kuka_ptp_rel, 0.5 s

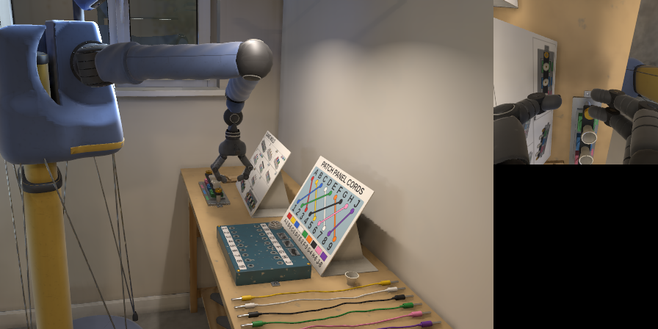R joints 99 52 -118 127 -71 -7 -3, 566 -280 984, -1 0 -100, -97 24 1, 43, tips 0 -34 159, 15 32 160, -15 32 160. Torso joints 845. Base. Camera -226 -1920 1566, 45 85 -27, 89 -46 2

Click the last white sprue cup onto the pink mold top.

PTP_REL {A1 3.74, A2 15.28, A3 -2.41, A4 -3.57, A5 -1.82, A6 1.58, A7 -17.76}
GRIP(43.1)
